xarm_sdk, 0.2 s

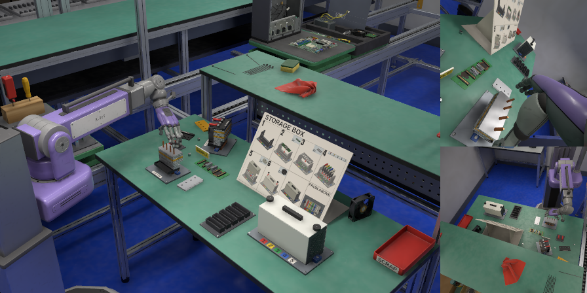R 544 -124 148, -14 6 -99, -28 -96 -2, 93, tips 15 -16 118, 21 109 116, 4 111 120, -13 111 116, -28 107 94. Base. Camera -812 -1235 1165, 72 46 -52, 54 -84 0
arm.set_servo_cartesian([544.5, -123.9, 147.6, -179.0, 8.5, -16.3])
arm.set_gripper_position(850)
arm.move_thumb(15.0, -16.3, 118.4)
arm.move_index(20.9, 109.5, 115.6)
arm.move_middle(3.6, 111.1, 119.7)
arm.move_ring(-12.7, 111.5, 116.2)
arm.move_little(-28.3, 107.4, 94.4)
base.move(0.0, 0.0, 0.0)

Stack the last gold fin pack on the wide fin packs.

arm.set_servo_cartesian([561.1, -119.4, 152.5, -179.2, 7.8, -12.8])
arm.move_thumb(15.0, -11.8, 120.9)
arm.move_index(20.9, 104.5, 118.1)
arm.move_middle(3.6, 105.6, 122.2)
arm.move_ring(-12.7, 105.5, 118.7)
arm.move_little(-28.3, 102.9, 97.4)
base.move(0.0, 0.1, 0.0)
